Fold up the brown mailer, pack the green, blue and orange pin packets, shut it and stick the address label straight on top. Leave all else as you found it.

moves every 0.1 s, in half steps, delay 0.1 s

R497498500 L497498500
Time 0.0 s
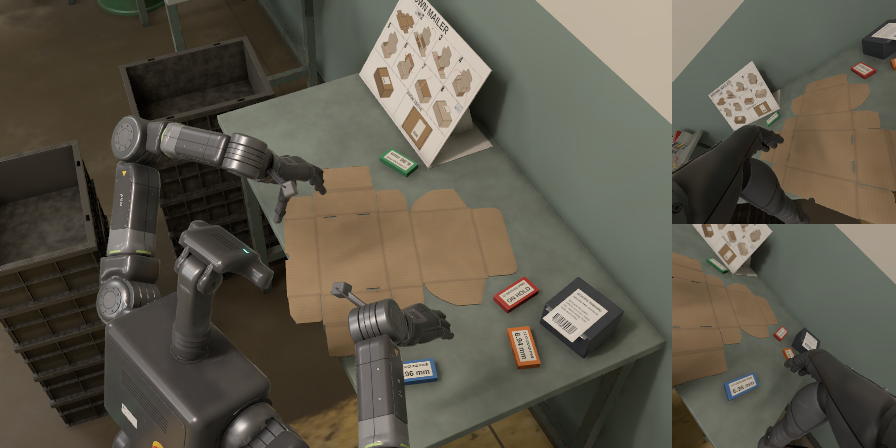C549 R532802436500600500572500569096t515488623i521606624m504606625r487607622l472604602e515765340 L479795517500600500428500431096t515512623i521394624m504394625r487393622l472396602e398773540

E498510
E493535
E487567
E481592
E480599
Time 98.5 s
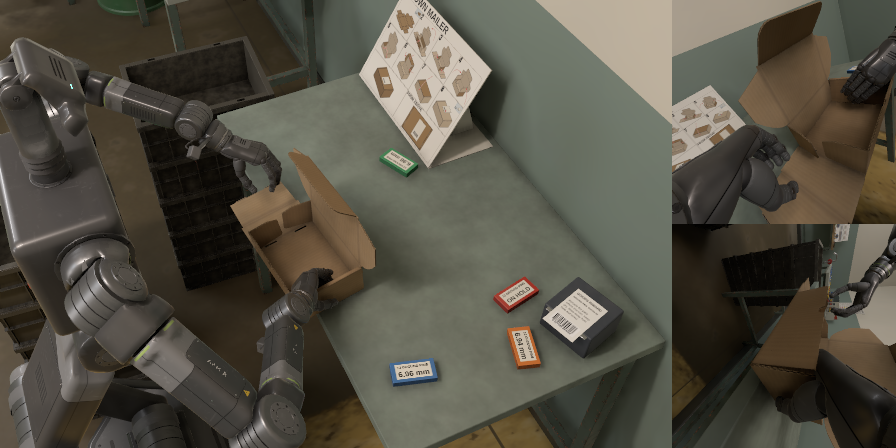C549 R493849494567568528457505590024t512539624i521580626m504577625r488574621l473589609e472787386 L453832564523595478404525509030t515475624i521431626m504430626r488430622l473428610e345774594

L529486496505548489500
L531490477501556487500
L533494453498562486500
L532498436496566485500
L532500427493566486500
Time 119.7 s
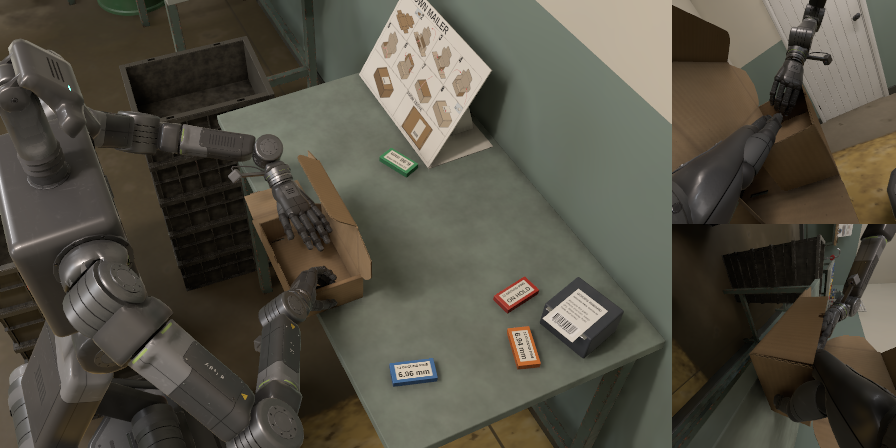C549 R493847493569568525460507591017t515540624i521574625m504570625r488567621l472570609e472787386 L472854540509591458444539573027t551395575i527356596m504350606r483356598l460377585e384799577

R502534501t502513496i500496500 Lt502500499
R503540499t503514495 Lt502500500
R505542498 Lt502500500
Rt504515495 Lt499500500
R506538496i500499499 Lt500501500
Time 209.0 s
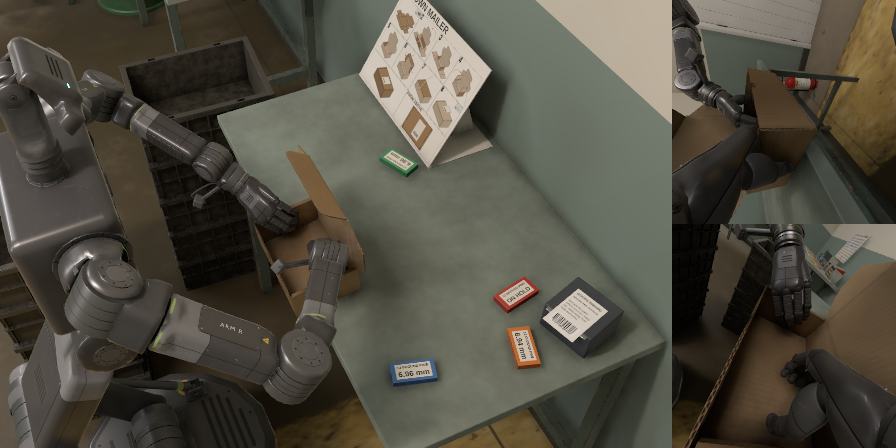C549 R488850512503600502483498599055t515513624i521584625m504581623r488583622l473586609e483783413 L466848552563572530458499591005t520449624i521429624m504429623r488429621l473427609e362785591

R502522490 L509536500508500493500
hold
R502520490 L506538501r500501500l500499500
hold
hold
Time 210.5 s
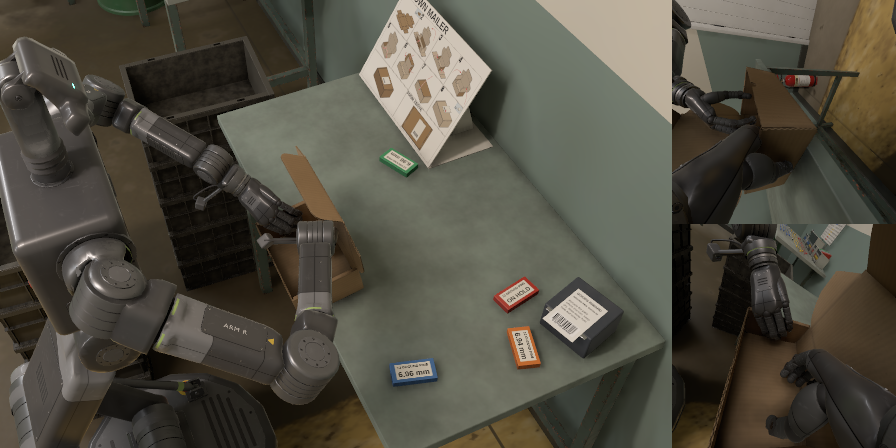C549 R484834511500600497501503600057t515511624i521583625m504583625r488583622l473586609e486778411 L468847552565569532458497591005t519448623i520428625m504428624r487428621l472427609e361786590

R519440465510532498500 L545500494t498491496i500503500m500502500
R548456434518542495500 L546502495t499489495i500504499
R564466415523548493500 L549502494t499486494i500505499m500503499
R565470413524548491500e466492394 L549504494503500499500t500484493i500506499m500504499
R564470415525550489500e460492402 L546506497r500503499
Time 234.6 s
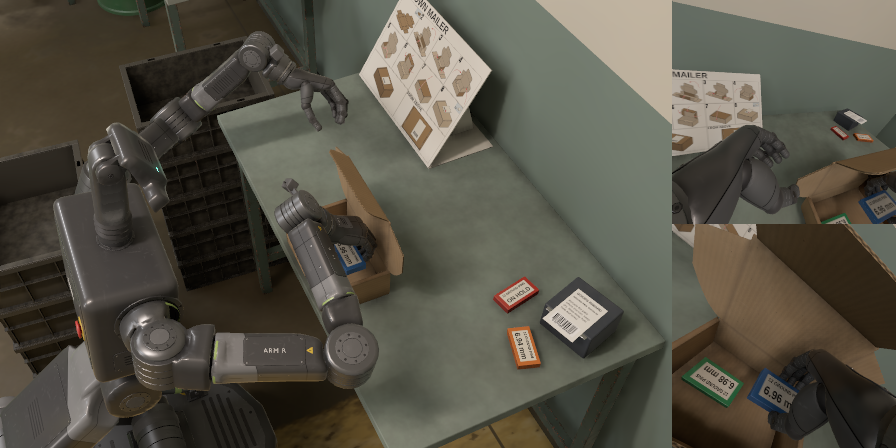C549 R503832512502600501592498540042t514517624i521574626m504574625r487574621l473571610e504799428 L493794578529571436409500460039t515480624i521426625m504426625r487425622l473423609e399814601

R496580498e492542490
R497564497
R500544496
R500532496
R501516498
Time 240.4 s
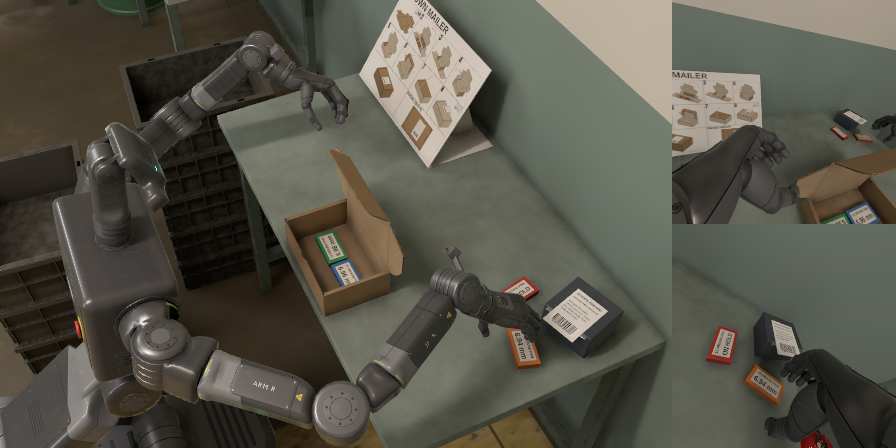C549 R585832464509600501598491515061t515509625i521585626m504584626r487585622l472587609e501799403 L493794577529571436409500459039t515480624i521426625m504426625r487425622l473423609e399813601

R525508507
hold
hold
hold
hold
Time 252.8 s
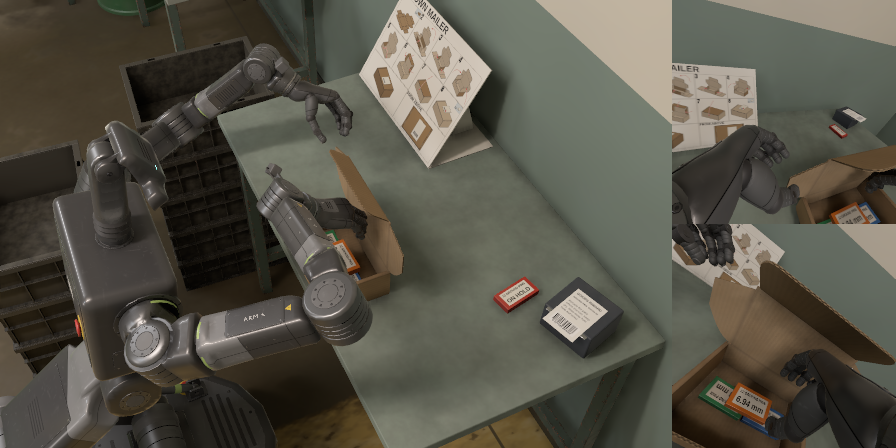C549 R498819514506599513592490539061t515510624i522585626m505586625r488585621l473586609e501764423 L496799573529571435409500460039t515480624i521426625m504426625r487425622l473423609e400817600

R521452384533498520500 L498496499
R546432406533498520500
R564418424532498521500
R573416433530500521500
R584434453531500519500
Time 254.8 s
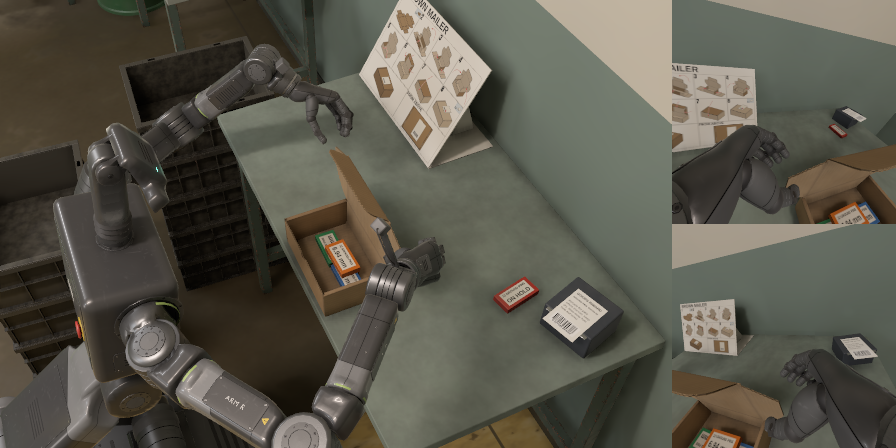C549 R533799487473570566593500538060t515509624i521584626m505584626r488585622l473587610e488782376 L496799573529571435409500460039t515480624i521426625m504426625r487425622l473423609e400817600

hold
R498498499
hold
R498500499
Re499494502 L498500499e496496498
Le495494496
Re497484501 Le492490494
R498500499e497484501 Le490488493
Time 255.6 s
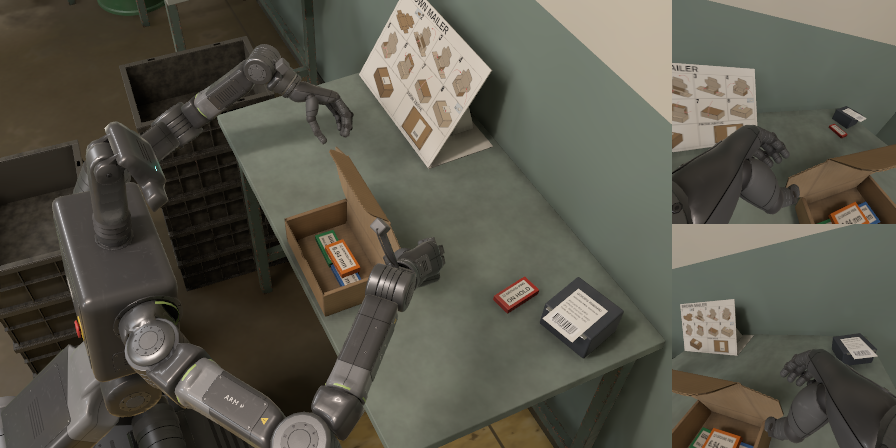C549 R533799487473570566593500538060t515509624i521584626m505584626r488585622l473587610e488780376 L496799573529571435409500460039t515480624i521426625m504426625r487425622l473423609e399816599

Re497480501 Le488484492
Re495476502 Le486482491
Re495472502 Le485480491
R498500499e495470502 Le484478488
Re495468502 L497500501e482474487
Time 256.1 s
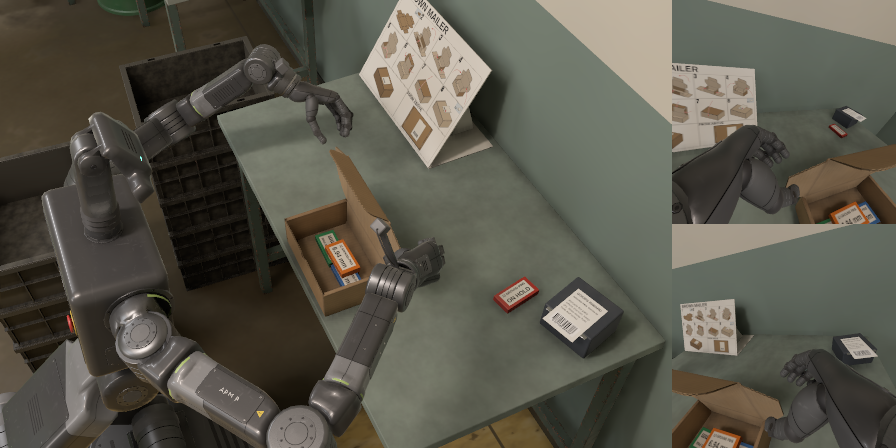C549 R533799487473570566593500538060t515509624i521584626m505584626r488585622l473587610e486773376 L496799573529571435409500460039t515480624i521426625m504426625r487425622l473423609e395811597

Re494466504 Le482472487
Re496466505 Le484472488
Re496468505 Le486474487
Re496468505 Le486472487
R498498499e496466505 Le486470487
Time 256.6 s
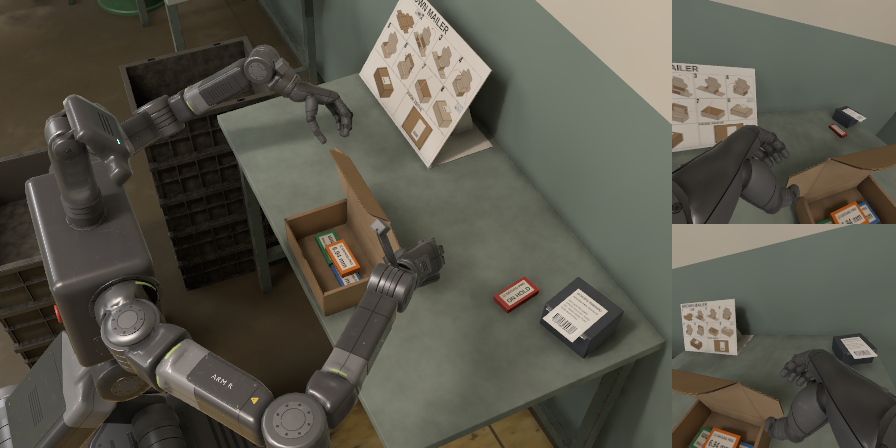C549 R533799487473570566593500538060t515509624i521584626m505584626r488585622l473587610e485767376 L496799573529571435408500460039t515480624i521426625m504426625r487425622l473423609e391805594

Re497466505 L498498499e485470489
Re497470505 Le487472490
Re497470505 Le490472489
R498496499e499470506 Le490472489
Re499470506 Le490472489
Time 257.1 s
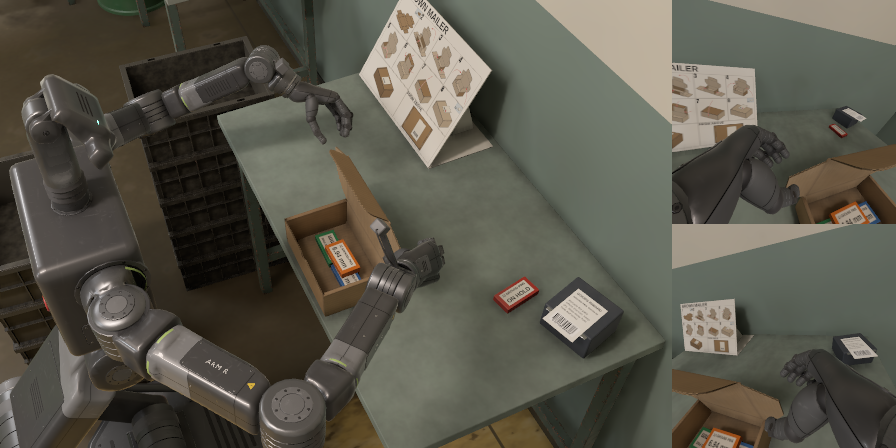C549 R533799487473570566593500538060t515509624i521584626m505584626r488585622l473587610e484759377 L496799573528571435408500460039t515480624i521426625m504426625r487425622l473423609e388798592

Re499470506 L496498498e490472489
Re499474506 L498496499e493474490
Re500480504 Le494480493
R498498499e500486504 Le497486497
R498496499e501490503 Le497490497
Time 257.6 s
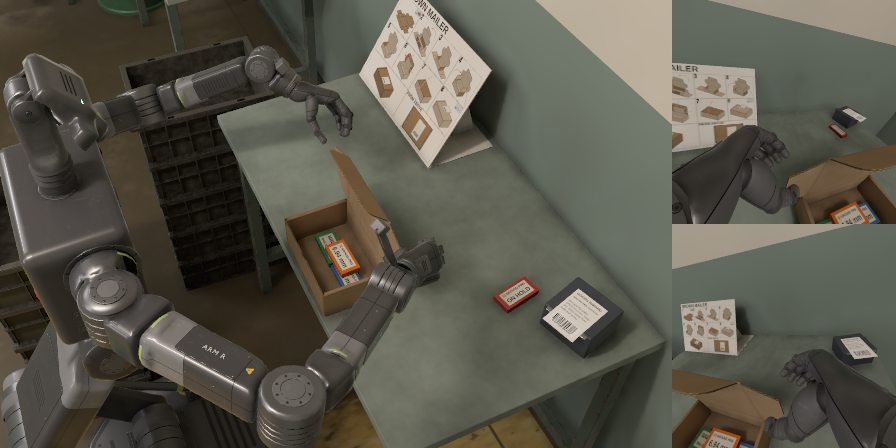C549 R532799487473570566593500538060t515509624i521584626m505584626r488585622l473587610e484752379 L496799573529571435409500460039t515480624i521426625m504426625r487425622l473423609e385791589

Re501490503 L498494499
hold
hold
R494506508t500501500i500499500m499498500r500499500 L502506492t500499500i500501500m500501500r500502500l500502500
R491516520t500505500i500495500m499495500r500495500l500496500 L507516481t500495500i500504500m500505500r500506500l500506500
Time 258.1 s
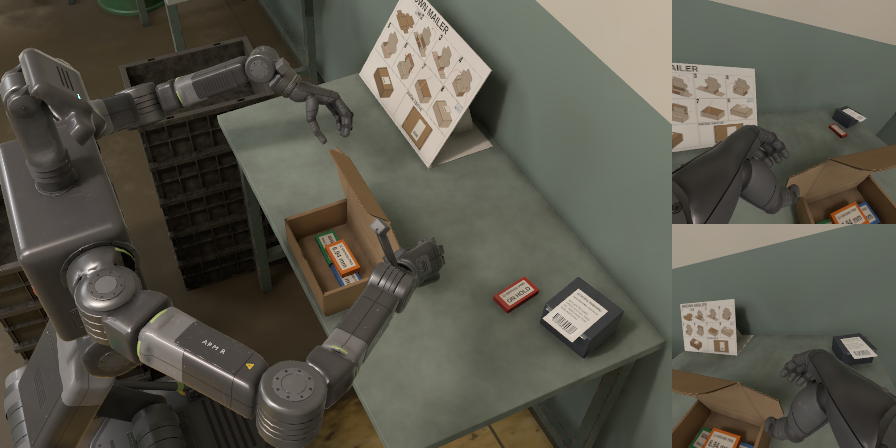C549 R533799487473570566593500538060t515509624i521584626m505584626r488585622l473587610e484750379 L496799573529571435409500460039t515480624i521426625m504426625r487425622l473423609e385790588

R488524525m500495500 L509524476
R490522526t500505500i500495500m500494500r500495500 L509524476t500495500i500504500m500505500r500506500l500505500
R489522524t500504500i500495500m500494500r500495500l500497500 L508524477t500496500i500504500m500505500r500506500l500505500
R489520524498500499500t500504500i500495500m500494500r500495500l500497500 L508520477500502500500t500496500i500504500r500506500l500505500
R491512514t500504500i500495500m500494500r500495500l500497500 L505512485t500496500i500504500m500505500r500506500l500505500
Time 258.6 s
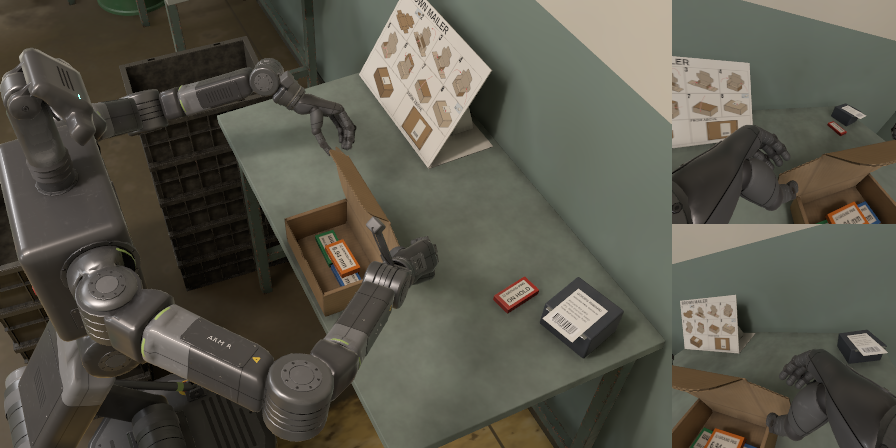C549 R531805493473570566593500538048t515515624i521578626m504577626r488579622l473582610e486752384 L498805568529571435409500460028t515474624i521431625m504432625r487433622l473430609e386793586

Rt500504500i500494500m500494500r500495500l500497500 Lt500495500i500504500m500505500r500506500l500504500
R498498499t500504500i500494500m500494500r500495500l500497500 Lt500496500i500504500r500506500l500504500
Rt500504500i500494500m500494500r500495500l500497500 Lt500496500i500504500m500505500r500506500l500504500
Rt500504500i500494500m500494500r500495500l500497500 Lt500495500i500505500m500505500r500506500l500504500
Rt499504500i500494500m500494500r500495500l500497500 Lt500495500i500505500m500505500r500506500l500504500
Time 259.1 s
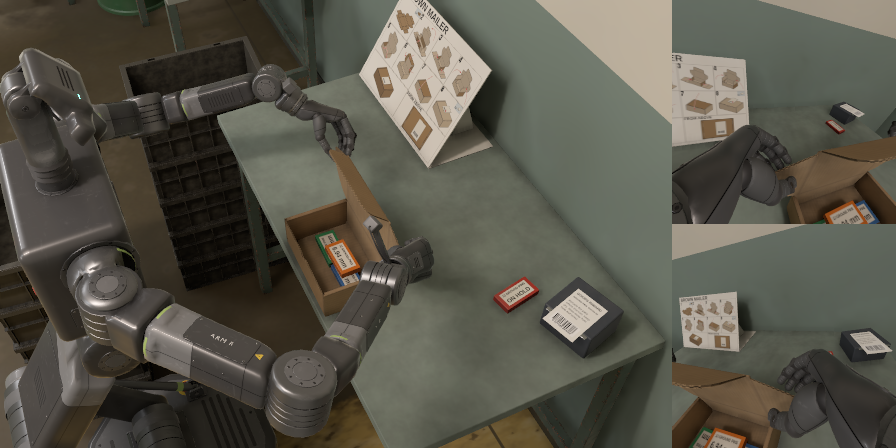C549 R530807494473571565593500538033t516520624i521569626m504568626r488571622l473578610e487753385 L499807566528571435408500460015t515468625i521437625m504439625r487442622l473437609e387794585

Rt499504500i500494500m500494500r500495500l500497500 Lt500495500i500505500m500505500r500505499l500504500
Rt500505500i500494500m500494500r500495500l500497500 Lt500495500i500505500m500505500l500504500
Rt500505500i500494500m500494499r500495500l500496500 Lt500495500i500505500m500505500l500504500
Rt500505500i500494500m500494499r500495500 Lt500500499i500505500m500505500l500504500
Rt500505500i500494500m500494500r500495500l500496500 Li500505500l500504500
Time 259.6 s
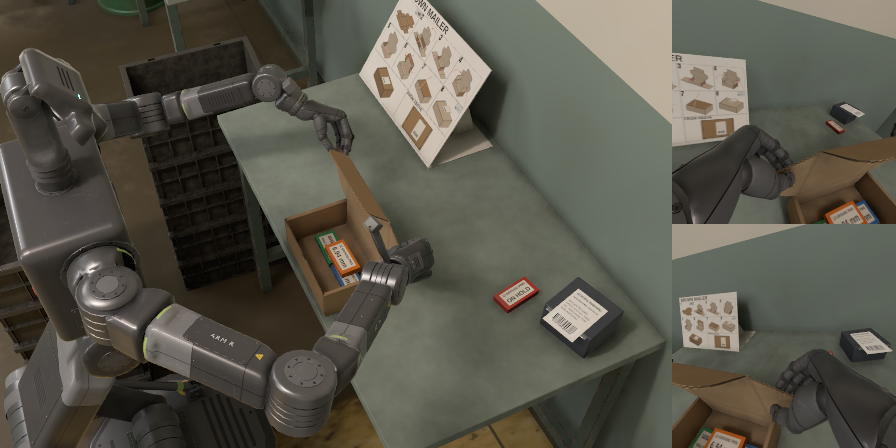C549 R530807494473571565593500538016t515527625i521559626m504558626r488563622l473572610e487753385 L499807566528571435408500460001t515462625i521445626m504447626r487448622l473444609e387794585

Rt500505500i500494500m500495500r500495500l500496500 Lt500492498i500502499m500501499l500505500
Rt500505500i500494500m500495500r500495500l500496500 Lt501483495i499504497m500501498
Rt500505500m500499500r500495500l500495500 Lt502478493i499506497m500502498r501502499
Rt500505500r500495500l500495500 Lt502481493i499507497m500504498
R496498500t500505500r500495500l500494500 L496498498500498500500t502483494
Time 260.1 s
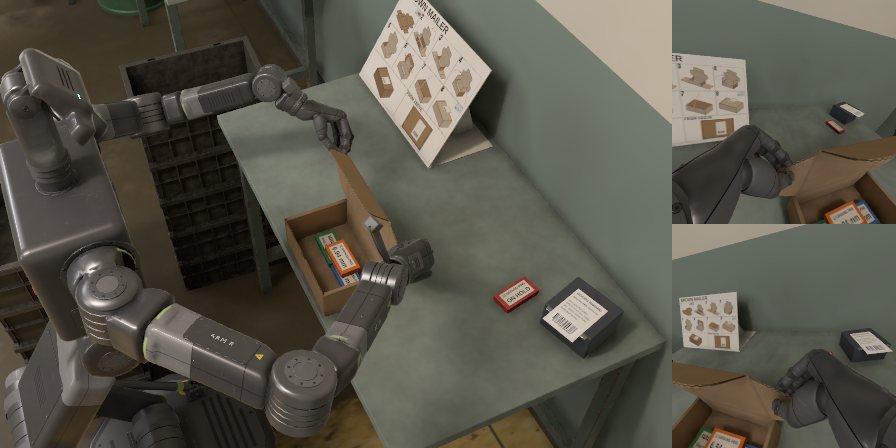C549 R530807494473571565593500538004t515534625i522553626m504552626r488556622l473567610e487753385 L499807566528571435408500461000t515460624i521446625m504447625r487447622l473449609e387794585

R486500498500510500500t500505500i499498499l500494500 L489498495500488500500i500508496m500506497
R478500494500520500500t500503499i499494498m500498499r500495500l500492500e487530481 L481498489500476500500
R474498494501524498500t501509497i499490497m500496498r500495500l500489500 L475498486499472497500
R469500496501532498500t502515494i499487495m500494497r500497499l500490500 L473498478499466497500
R456502499501546498500t502518493r501496498e479576493 L470500469499454497500
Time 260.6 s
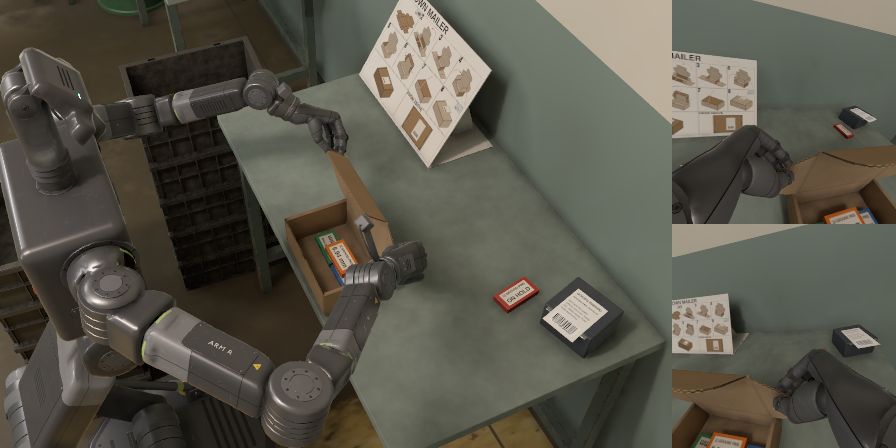C549 R527807494481571568596500527000t515537625i521551626m504552625r487550623l472556610e485757382 L497807564536571440414501449000t515460625i522447624m504447625r488447622l473449609e382796585

R447500504503558497500i499491497r501496498e485582513 L469500457499442497500i499506498
R440500514504564495500m501497499r501497498e498578543 L471502444500436496500
R441502523508564493500r500498499e509574575 L478504439500436491500
R440506529509562491500i498488495m501498499r500499499e510578597 L481506436499438488500i499510496
R442510530511558490500e503578607 L484510440500442487500t502485494i499509497m501505498r499500500
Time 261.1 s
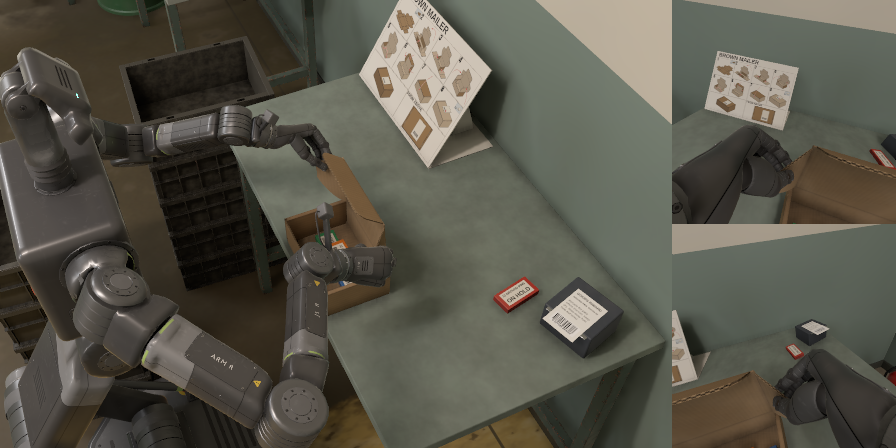C549 R517808494522569569596496473000t517538624i522553626m504550625r488547621l473549610e483779392 L490808555566569469453505412000t516459624i521444626m504447625r488450620l473450609e379814567

R446514530512548488500e494570603 L486514445500450485500
R451518526511538485500e483566585 L484518453502462481500
R454524514510522483500t497516494m499500500e470564550 L478524461503478479500t499485494i500511496m500504498
R455532506512510479500e459564516 L473532468506490477500
R457542498512500475500e450564490 L469544472510500474500t497486494r501500500
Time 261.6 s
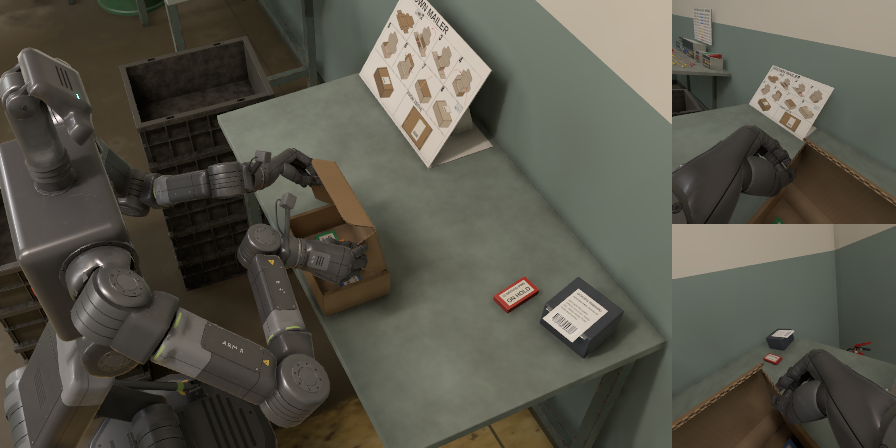C549 R507811497554557562580489441000t518538624i522556627m504550625r488547620l473549610e478795408 L485811547583556497489511401000t518459624i521441626m504447626r487450621l473450609e376823549

R457552493512494470500e442562478 L467552476513504471500
R461562493512492468500e434560472 L468560479514506469500
R467566496513492467500t496514494m501499500e430558474 L473566481514508469500
R474564499511494467500e435550483 L481566484515508472500
R481558502507494475500e450538490 L489558486513508477500
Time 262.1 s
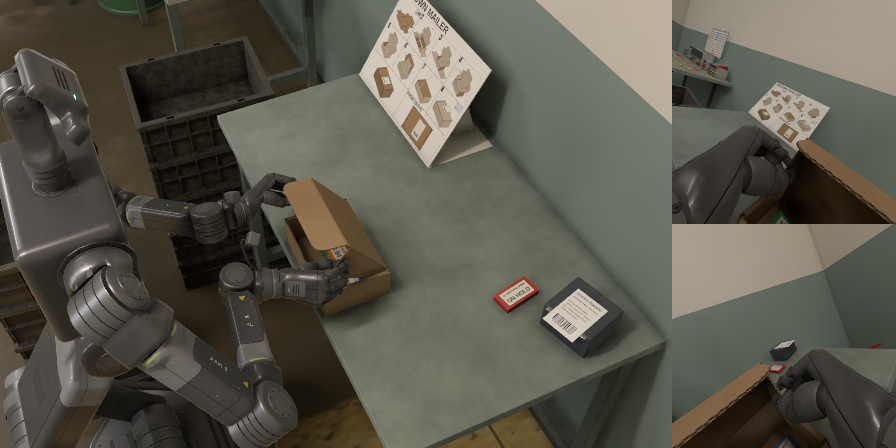C549 R499822494567531568575474439000t518539624i522557627m504550625r488547620l473549610e462809402 L477822543595531502494526404000t517459624i521441626m504447625r488450621l473450609e358824546

R490536507503494488500 L498536490t497486495i499513496
hold
Rt495515494i498481493 L507506494499504502500
hold
hold
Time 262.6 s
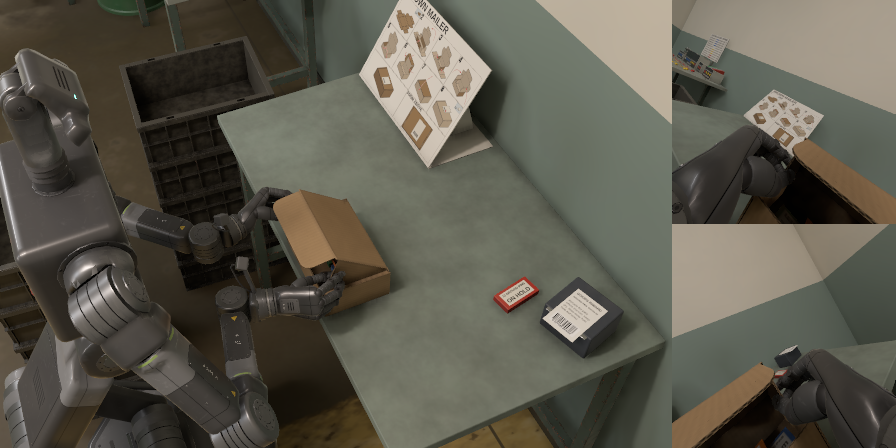C549 R497827493569522569572469438001t517538624i523557627m504550625r488547620l473549610e459812401 L475827542597522502495531405000t517459624i521441626m504447625r488450621l473450609e356824546

Lt496486494
R497504512497494501500t495512495i496484494m499500500 Lt497488495i499512496m501504498
R498502510t498505498i498493498m500501500 L504504495t498495498i500505498m500502499
R497500507495494502500t500499500i501500500 L502502496500504504500t500501500i500499500m500499500
R498498504495494502500i501501500r500501500l500501500 L501500498502506505500t500501500r500499500l500499500
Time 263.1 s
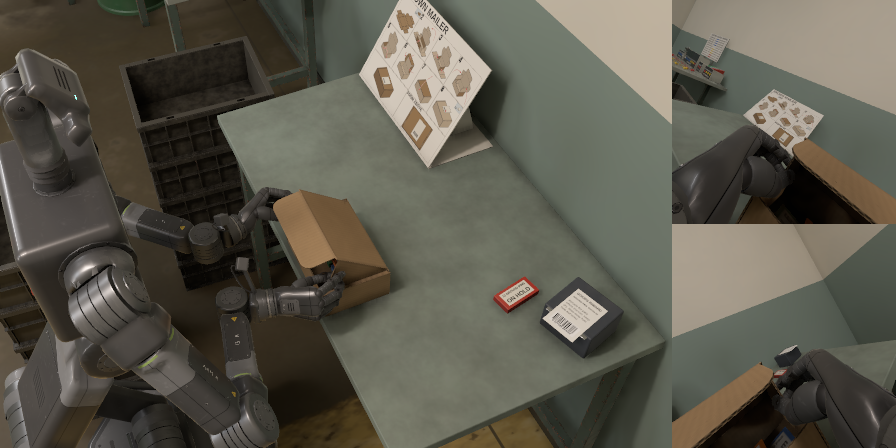C549 R497827493568522570573470438001t517538624i523558628m504550625r488547620l473549610e459812401 L475827542597522502495531405001t516460624i521441626m504447625r488450621l473450609e356824546

R497496501495494502500t500498500i501501500m500502500r500503500l500503500 L498498499t500502500i500499500m500498500r500497500l500497500
R480496491t499498500i500500499m500503500r500504500l500504500 L479498493t500502500i500499500m500497500r500496500l500496500
R456496475t499495500i500503499m500505500r500506500l500505500 L451498486501502503500t500505500i500497499m500495500r500494500l500495500
R457492451t498490500i498505497m500511500r500515501l499514500e466502449 L436492501t499510500i500493499m500490500r500492500l500487500
R476484434498498499500t498486500i499513497m500513500r500520501l499519500e474486428 L436486530t499514500i499487498m500486500r500487501l499484500
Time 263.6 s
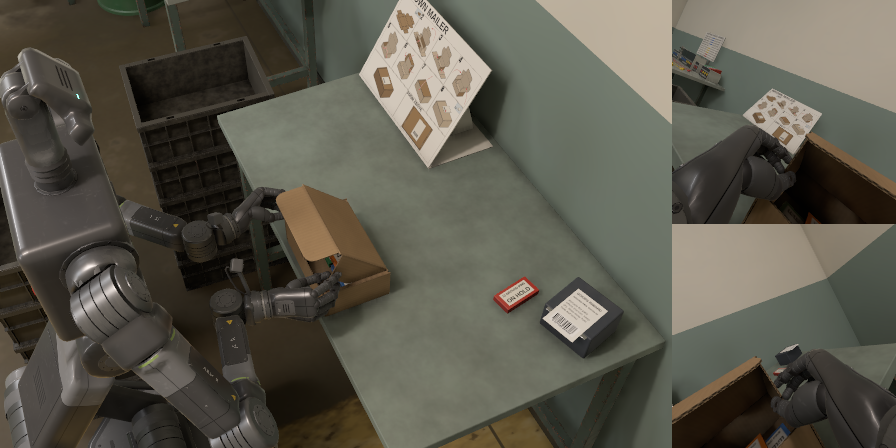C549 R493826491566525571575469441009t518534624i525563628m504554625r488551620l473553610e458811397 L471826541597525500492531405009t517463625i521435627m504443625r488446620l473446609e351823548

R511474443485488508500t498483500i497515497m500516500r500522501l499520500e508454420 L466490550503518508500t499517500i500486499m500488500r500484501l499481501
R537466469469474519500t499482500i498516499m500516500r500520500l501520500e544424424 L503502556507538519500t499518500i500485499m500487500r500482501l499483501
R551462490460464525500i498510500m500514500r500514500l500515500 L529508557510552527500t499519500i500486500m500482500r499479501l499479500
R553462496455460530500t500493500m500512500l501510499 L535510558511556529500t500519500i500484500m500483501r500483501l501483498
R549460494455460530500t500499500 L531510556509556528500t500516500i500487500m500483500r500481500l501487497
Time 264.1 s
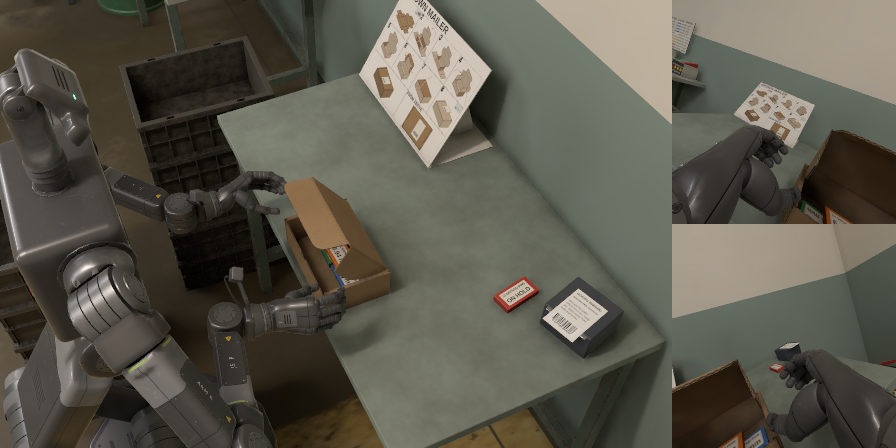C549 R495821480551545574586469459052t515512624i521581625m504576625r488580621l472582610e462798379 L465826550591535480468533411052t515486625i521416625m504423625r488422622l472418610e342809568

R545458492456460528500 L529510556509556528500i500493500m500488500r500488499l501492497
R541458497457462526500r500501500 L531510552509554528500
R540454505457460522500 L535510549507554528500
R535442520458458516500e546420515 L541516539498554523500
R527428537459452507500e552424535 L549520532490556517500
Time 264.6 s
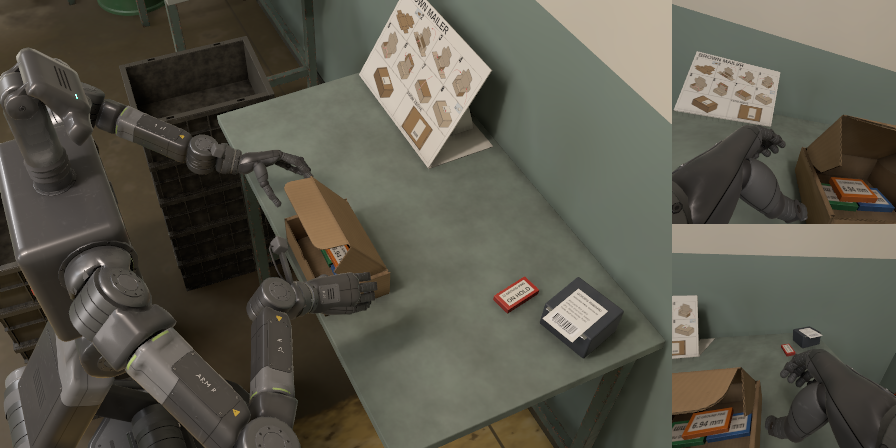C549 R504812479513579560598483501057t515511624i521583625m504583625r488583621l473586609e473773371 L472830562561557445424525440083t515502625i521404625m503405626r488404621l473403606e352786592

R519422549461450504500 L553522523482556516500
R517424550462450500500 L555524519482554516500
R507436547468456498500 L551520515484546515500
R492456545476466495500 L541516510489538510500
R480472544484474492500 L534512507491532509500
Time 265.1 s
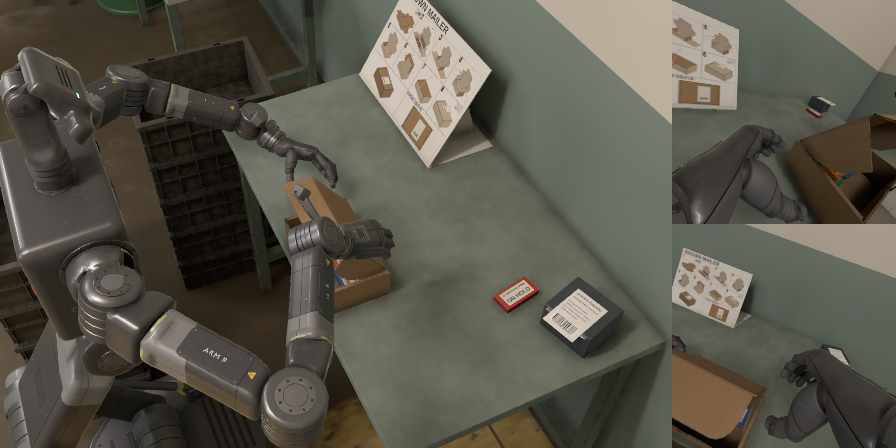C549 R509794489491594532589493545057t515511624i521583625m504583625r488583621l473586609e486757383 L484836567521553418402508480083t515502625i521404625m503404626r488404621l473403606e379783594

R478478543486476491500 L531512505491528509500
R469480558485474489500 L537512486492524507500
R451482583482466483500e530478598 L551516453496518505500
R434488604481462478500e528476621 L548512445497510503500
R429494610482462476500e520476628 L525506465499504502500
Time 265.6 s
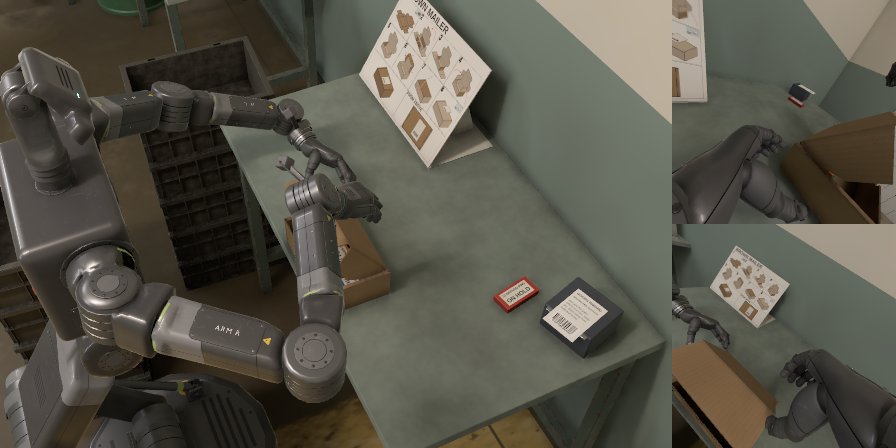C549 R502789503494599515575494566057t515511624i521583625m504583625r488583621l473586609e493753401 L493839564498547412400501503083t515502625i521404625m503404626r488404621l473403606e406786581

R432506609490472480500e509488623
R435520607497486488500
R451524581503498495500 L497496501
R474516541
hold
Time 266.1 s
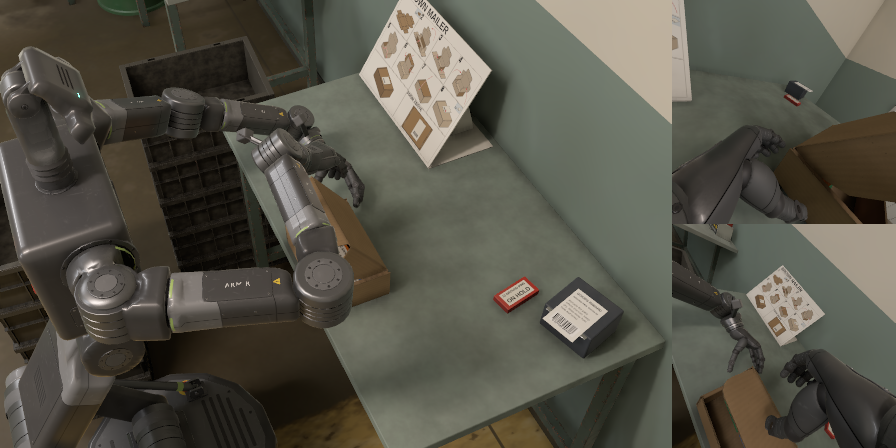C549 R487792530506600507559491580057t515511624i521583625m504583625r488583621l473586609e494751431 L496840560496547412400500505083t515502625i521404625m503404626r488404621l473403606e410786578

R501498494503500499500
hold
R499498497
hold
hold
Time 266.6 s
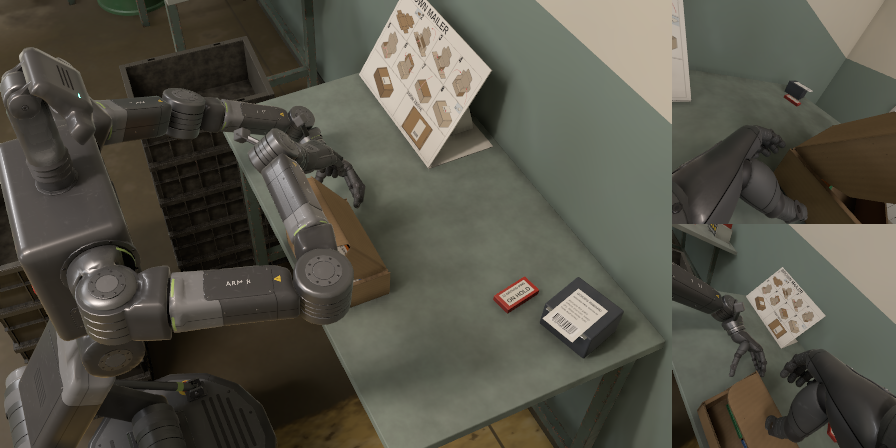C549 R486793531507599508559490580057t515511624i521583625m504583625r488583621l473586609e494752432 L496840560496547412400500504083t515502625i521404625m503404626r488404621l473403606e410786578

R502498496
hold
R502498496
hold
hold
